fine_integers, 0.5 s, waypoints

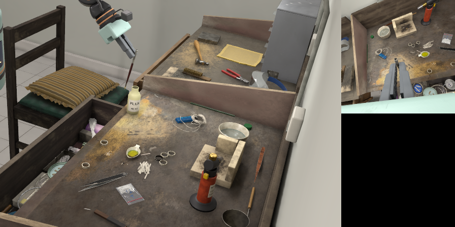R 653 41 1040, 71 2 -71, -7 -99 -9, 6. Camera 1095 -1084 1564, -23 84 -50, 93 34 14
65296,4137,103993,-28441,1488,-11741,558

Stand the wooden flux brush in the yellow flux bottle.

63744,14214,102993,-27919,-702,-13798,746
